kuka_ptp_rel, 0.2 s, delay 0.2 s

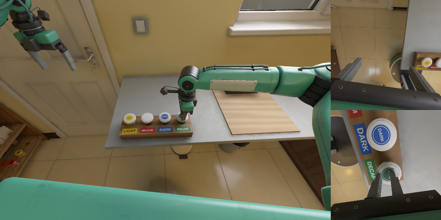R joints 92 25 -99 107 90 -82 -16, 513 -41 97, -1 0 -100, 99 14 -1, 20. L joints 115 69 -97 96 -79 105 -152, 543 465 310, 0 0 -100, 0 -100 0, 110. Torso joints 651. Base. Camera 130 9 578, 65 6 -76, 9 -100 0

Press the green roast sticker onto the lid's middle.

R: PTP_REL {A1 1.49, A2 4.49, A3 -1.25, A4 2.90, A5 -4.18, A6 2.43, A7 -1.01}
R: GRIP(20.0)
L: PTP_REL {A1 -0.16, A2 0.15, A3 -0.08, A4 0.29, A5 -0.10, A6 -0.25, A7 0.10}
SET_torso({t1 2.7})
